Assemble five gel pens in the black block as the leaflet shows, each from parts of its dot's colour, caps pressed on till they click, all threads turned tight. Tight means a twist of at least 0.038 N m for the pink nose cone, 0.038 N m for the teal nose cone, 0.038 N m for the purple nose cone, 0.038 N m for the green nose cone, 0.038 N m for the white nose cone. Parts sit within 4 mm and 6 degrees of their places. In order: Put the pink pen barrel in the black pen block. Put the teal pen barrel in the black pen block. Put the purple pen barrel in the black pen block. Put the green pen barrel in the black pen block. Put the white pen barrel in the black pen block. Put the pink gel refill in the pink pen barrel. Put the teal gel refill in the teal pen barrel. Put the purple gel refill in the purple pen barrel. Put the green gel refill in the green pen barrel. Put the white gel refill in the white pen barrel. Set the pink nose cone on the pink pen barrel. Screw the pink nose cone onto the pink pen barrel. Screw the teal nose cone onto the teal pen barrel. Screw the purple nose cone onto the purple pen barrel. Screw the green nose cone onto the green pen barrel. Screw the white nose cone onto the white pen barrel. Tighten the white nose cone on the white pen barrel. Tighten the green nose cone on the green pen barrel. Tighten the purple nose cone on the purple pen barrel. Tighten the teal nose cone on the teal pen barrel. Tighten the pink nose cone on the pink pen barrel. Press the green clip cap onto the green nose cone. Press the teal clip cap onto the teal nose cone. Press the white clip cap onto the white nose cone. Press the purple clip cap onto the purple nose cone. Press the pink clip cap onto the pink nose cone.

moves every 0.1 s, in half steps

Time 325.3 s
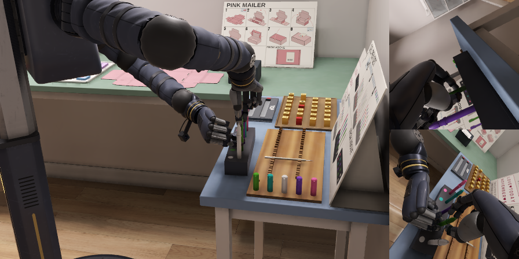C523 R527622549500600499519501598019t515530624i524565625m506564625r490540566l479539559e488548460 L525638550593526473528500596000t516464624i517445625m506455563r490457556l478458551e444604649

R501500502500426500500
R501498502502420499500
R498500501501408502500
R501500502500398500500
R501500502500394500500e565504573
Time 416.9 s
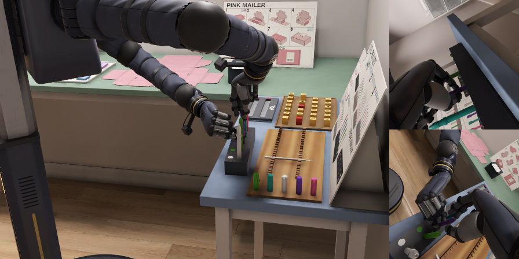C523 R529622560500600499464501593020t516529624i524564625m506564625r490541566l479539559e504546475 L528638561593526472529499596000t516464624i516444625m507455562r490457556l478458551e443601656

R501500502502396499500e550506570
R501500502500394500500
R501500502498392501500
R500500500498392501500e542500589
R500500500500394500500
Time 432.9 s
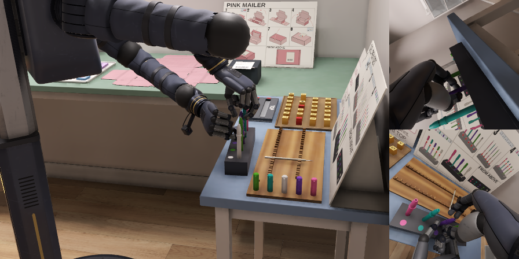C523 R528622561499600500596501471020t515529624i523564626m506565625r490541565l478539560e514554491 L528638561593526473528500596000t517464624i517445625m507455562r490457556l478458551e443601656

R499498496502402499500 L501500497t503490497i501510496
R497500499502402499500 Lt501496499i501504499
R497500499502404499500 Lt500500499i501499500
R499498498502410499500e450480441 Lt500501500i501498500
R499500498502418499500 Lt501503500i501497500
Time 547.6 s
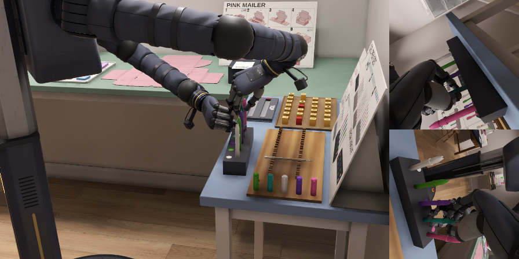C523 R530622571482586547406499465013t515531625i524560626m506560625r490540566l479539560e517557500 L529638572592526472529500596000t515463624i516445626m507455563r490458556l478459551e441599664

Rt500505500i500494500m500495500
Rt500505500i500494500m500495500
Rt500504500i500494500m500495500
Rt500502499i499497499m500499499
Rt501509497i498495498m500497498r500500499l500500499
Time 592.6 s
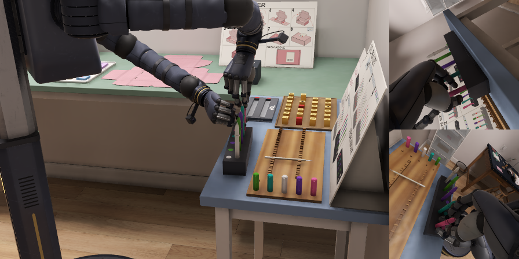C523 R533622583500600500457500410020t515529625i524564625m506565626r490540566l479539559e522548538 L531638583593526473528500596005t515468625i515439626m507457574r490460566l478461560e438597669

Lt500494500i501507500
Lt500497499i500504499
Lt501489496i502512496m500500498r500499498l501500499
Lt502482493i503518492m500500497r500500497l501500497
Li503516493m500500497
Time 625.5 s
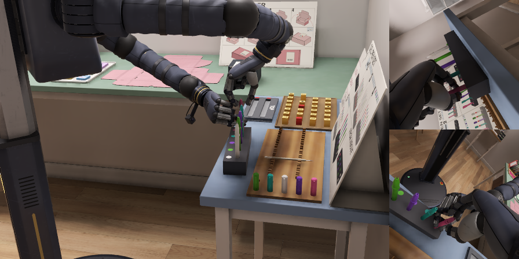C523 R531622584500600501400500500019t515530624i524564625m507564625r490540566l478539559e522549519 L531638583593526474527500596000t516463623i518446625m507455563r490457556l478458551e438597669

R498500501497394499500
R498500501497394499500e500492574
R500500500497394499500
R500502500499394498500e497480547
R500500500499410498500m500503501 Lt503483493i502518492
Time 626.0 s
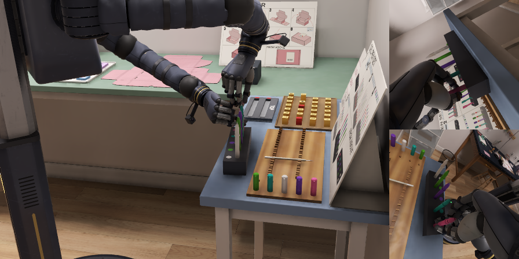C523 R531622584500600500445500416019t515530624i524565625m507564625r490540566l478539559e522547537 L531638583593526474527500596000t516463624i518446625m507455563r490457556l478458551e438598669

R500498500499452498500
Rm500501500 Li502517493
Lt503484494
R498500501499500498500m500499500
Li503516493
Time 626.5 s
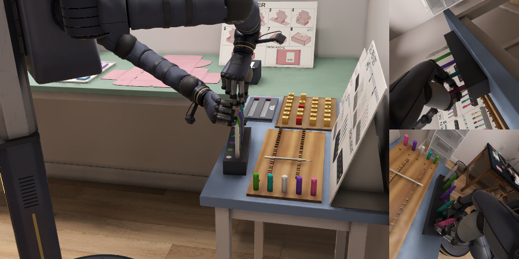C523 R531622584500600500457500410020t515530624i524565625m506565625r490540566l478539559e522545538 L531638583593526474527500596000t516463624i516446625m507455563r490457556l478458551e438597669

Lt503485495i503515494
Lt502491497i502509496
Lt500498499i499502499
Lt500501500i499499500
Lt500502500i499498500
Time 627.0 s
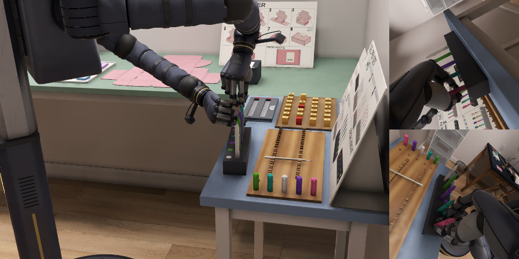C523 R531622584501600500456500410020t515530624i524565625m506564626r490540566l478539559e522545539 L530638583593526474527500596000t515465624i516444625m507455563r490457556l478458551e438597669

Lt501503500i500497500
Lt500505500i499494500m500500502r500501501l500501501
Lt500505500i499493500r500501502
Lt499502500i499495500m500501507r500502506l501502505
L500498500m500501504r500501504l500501503
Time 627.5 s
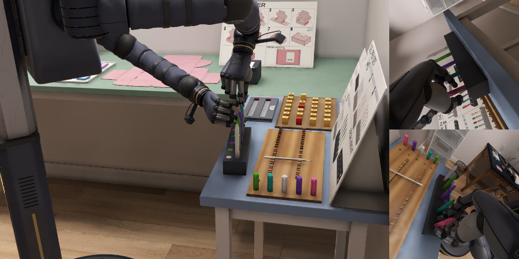C523 R531622584501600500456500410020t515530624i524565625m506564626r490540566l478539559e522545539 L530638583593526474527500596009t515470624i515436625m507456567r491459560l478460554e438597670

Lm500501507l501501506
Lm500500505r500502503
Lm499500505r500502503l501501504
Lt500501500r500501503l500500502
Ll500500501
Lm500500501r500499501
Lr500499501
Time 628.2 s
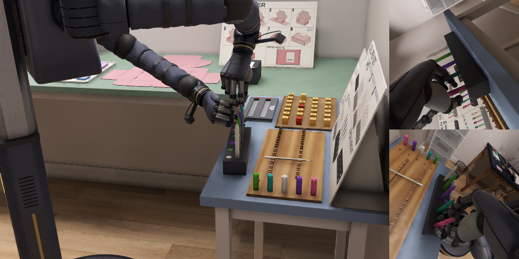C523 R531622584501600500456500410020t515530624i524565625m506564626r490540566l478539559e522545538 L530638583593526474527500596009t515471624i515436625m506457574r491461564l479461559e438597670

L496500501r499499501
L490498501r499500501
L484496503
L483494506r500500501
L487496505
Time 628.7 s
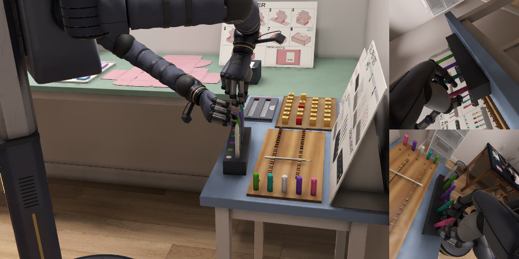C523 R531622584501600500456500410020t515530624i524565625m506564626r490540566l478539559e522545538 L527637584593526474527500596009t515471624i515436625m506457574r490460566l479461559e436597672

hold
L498500501
hold
hold
L502500499
L506502498
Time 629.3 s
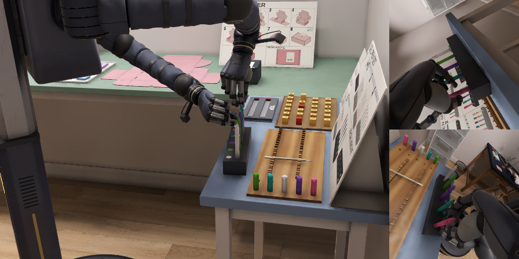C523 R531622584501600500456500410020t515530624i524565625m506564625r490540566l478539559e522545538 L527637584593526474527500596009t515471624i515436625m506457574r490460566l479461559e435597672

L508502497
L509504497
L509502497500498500500
L508502497
L504502499
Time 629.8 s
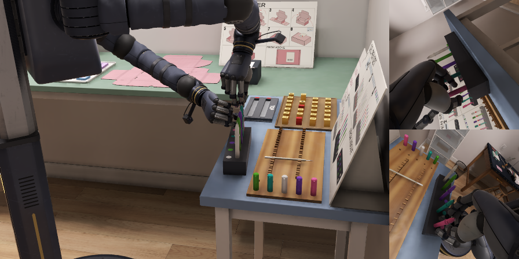C523 R531622584501600500456500410020t515530624i524565625m506564626r490540566l478539559e522545538 L529638584593526475526500597009t515471624i515436625m506457574r490460566l479461559e437598670

L502502499
L502500499
hold
hold
Lt500497500i500503500
Lt500496500i500504500
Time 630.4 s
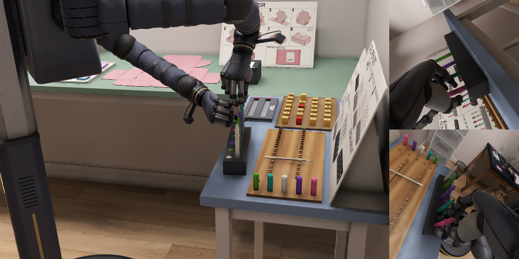C523 R531622584501600500456500410020t515530624i524565625m506564625r490540566l478539559e522545538 L530638584593526475526500597007t515469624i515437625m506457574r490460566l479461559e437598670

Li500504500
Lt500497500i501504500
Lt500497500i501504500
Lt500497500i500504500
Lt500499500i500501500
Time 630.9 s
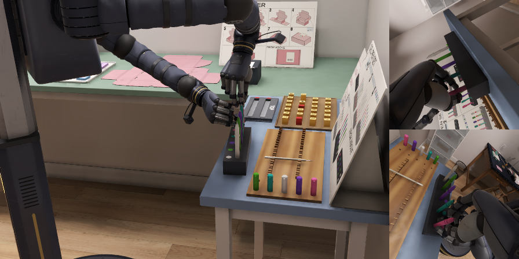C523 R531622584501600500456500410020t515530624i524565625m506564626r490540566l478539559e522545538 L530638584593526475526500597001t515466624i516442626m506457574r490460566l479461559e437598670

Lt501493498i501507497m500500499r500500499l500500499
Lt502485495i503515494m500500497r500500497l500500497
Lt502479491i504521490l501500497
Li503520491m500500497r500500497
Lt502480492i504520491m500500497r500500497l501499498
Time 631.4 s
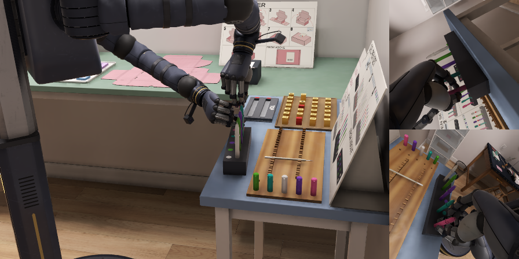C523 R531622584501600500456500410020t515530624i524565625m506564625r490540566l478539559e522545538 L530638583593526475526500597000t516463623i521443625m506456571r490460563l479461556e437598670

Li502521491m500500497l501500498
Lm500500497r500500497l500500498
Li504520491m500500497r500500497l500500498
hold
Lm500500497r500499498l500499498
hold
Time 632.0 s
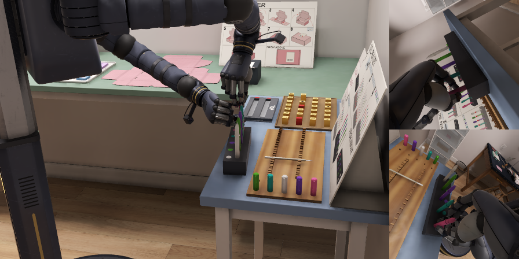C523 R531622584501600500456500410020t515530624i524565625m506564626r490540566l478539559e522545538 L530638584593526475526500597000t515463623i516444625m506456566r490460559l479460553e437598670

R497500499501500502500 Lt504480492m500500497r500499498l500499498
Rt500504500i500495500m500495500
hold
Rt500504500i500494500m500494500 Lm500499499r500498499l500499499
Rt500504501i500494500m500494500
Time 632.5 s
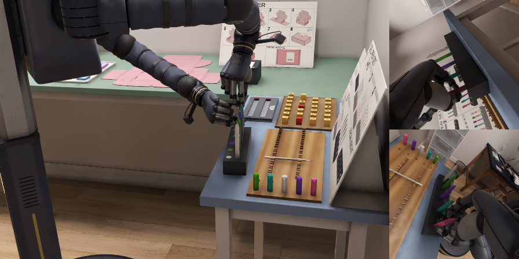C523 R530622584500600500456500410011t515533624i524560626m506559626r490540566l478539559e522545538 L530638584593526475526500597000t515463623i516444625m506456563r490459556l478459551e437598670

Ri500494500m500494500
Rt500504500i500494500m500494500
Rm500498499
Rt500507498i499498499m500498498
Rt501511496i499497498m499496497r500500497l501500498
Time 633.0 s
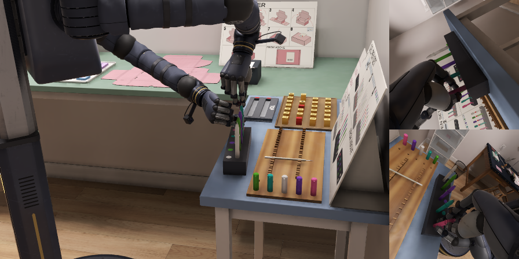C523 R530622584500600500456500410004t515535625i524553626m507555626r490540566l478539559e522545538 L530638584593526475526500597000t515463623i516444625m506455563r490457556l478458551e437598670

Rt501510497
R500500500500524500500t501508497r500500497l501500497
R500500500500566500500r500500497
R501500497500596500500r500500497l500500498e503516467
R501500497500604500500r500500497l500500498
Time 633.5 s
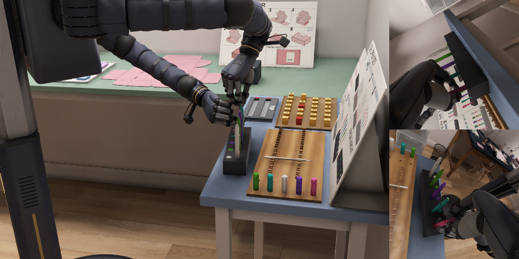C523 R530622584500600500423500436002t515537624i524554625m506555625r490540561l479539556e522548534 L530638584593526475526500597000t515463623i516444625m506455563r490457556l478458551e437598670

R499500498500606500500t501509498i499496499m500495498r500500497l500501498e502508438
R499500498500606500500t501510497i499495498l500501498
R499498498500606500500r500501498l500501498e496504415
R499500498502606499500m500494497r500501498l500501498
R499498498502606499500e482492400
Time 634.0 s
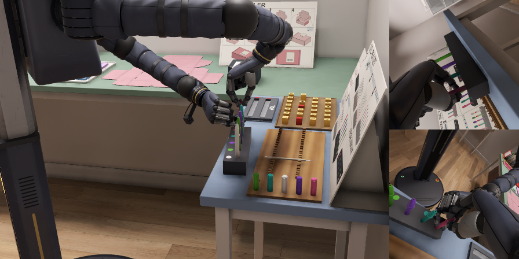C523 R530622583500600499405501531001t515538624i524554625m506554625r491541558l478541552e521550514 L530638584593526475526500597000t515463623i516444625m506455563r490457556l478458551e437598670

R499498498502606499500r499501499l500501499
R497498499502604499500e473482410
R497500499502602499500
R498500501502592499500r500501499l500500499e476468443 Le501500502
R498500501502570499500
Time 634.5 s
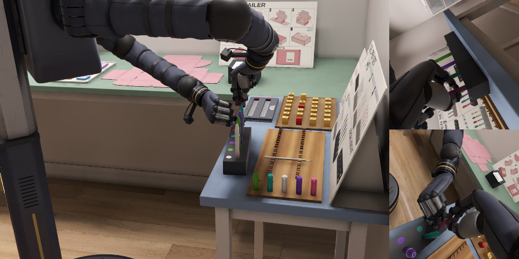C523 R530622583500600499471501596001t515538624i524554625m506554625r490542557l478542551e515544493 L530638584593526475526500597000t515463623i516444625m506455563r490457556l478458551e437598670

R498498501502554499500
R498498501500550500500t501508497m500495498r500501500
R496500499500548500500t500507498i499496499m500496498
R496500499500548500500e495490493
R496500501500548500500e493520481
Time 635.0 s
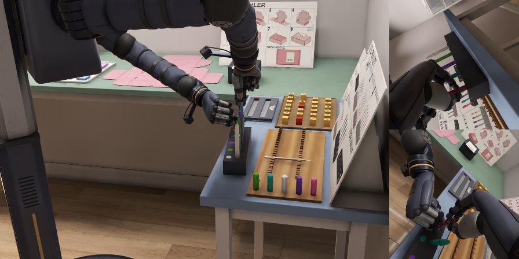C523 R530622583500600500519500598002t515537624i524554625m507555625r490543556l478542551e514537490 L530638584593526475526500596000t515463623i516444625m506455563r490457556l478458551e437598670

R498500501500548500500e493536479
R500500500500550500500t502510497m499494498
R498500501498560501500t502511496i498496498m499494497
R499500503498574501500
R501500502500586500500t502510497i498495498
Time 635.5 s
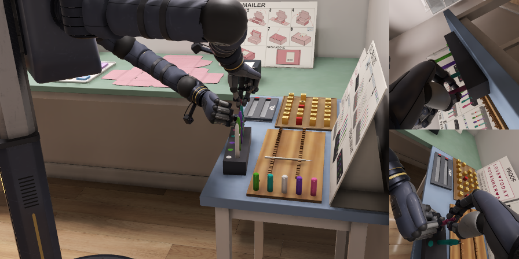C523 R530622583499600500567501574001t515538624i523554625m506554625r490543556l478542551e513547489 L530638584593526475526500597000t515463623i516444625m506455563r490457556l478458551e437597670

R501498502499596498500e527526559
R501500502497604499500
R501500502498608501500e531526595
R501500502498608501500
R500500500497606499500e517530598
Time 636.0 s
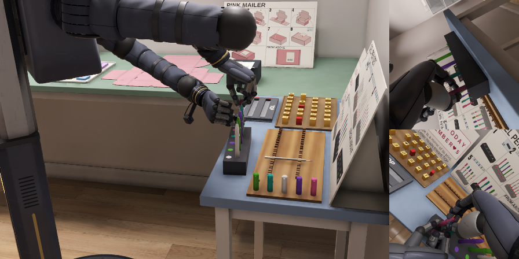C523 R530622584500600502599501487001t515538624i523554625m506554625r490543556l478542551e520554509 L530638584593526475526500597000t515463623i516444625m506455563r490457556l478458551e437597670

R498500501496606501500e514508595
R498500501497606503500e511476593
R498498501496594501500t501507498i499496499m500497499e507464580 L498500501499500498500
R498498501496554501500t500502500i500499500m500499500e502476544
R497498499t500499500i500501500m500501500
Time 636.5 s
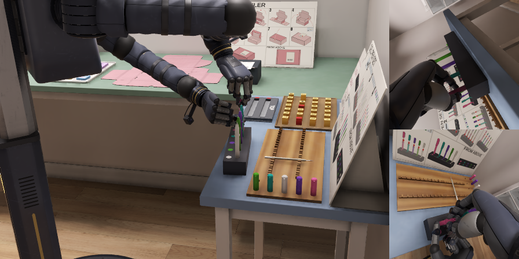C523 R530622584500600501557500418002t515537625i523554626m506555625r490543556l478542551e522551529 L530638584593526475526500597000t515464623i516444625m506455563r490457556l478458551e436598670

Rt500498500i500503500m500502500
Rt500497500i500504500m500504500
Rt500495500i500507500m500506500r500500501l500500501
Rt500494500i500508500m500508500r500498503l500499504
Rt500496500r500498506l501497504 Lt505480492i503519492r499499500
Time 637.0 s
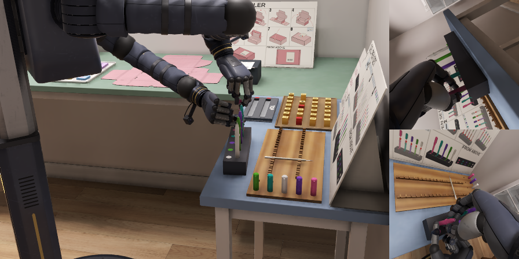C523 R530622584500600500557500418015t515531625i523561626m506561625r490542557l478541552e522551530 L530638584593526475526500597000t515464623i516444625m506455563r490457556l478458551e436598670

Rm500503500r500499504l501499504
Rr500500502
R500500500500488500500r500500502l500500502 Li498520491
R500500500500448500500
R500500500500412500500r500500502l500500502e502466451
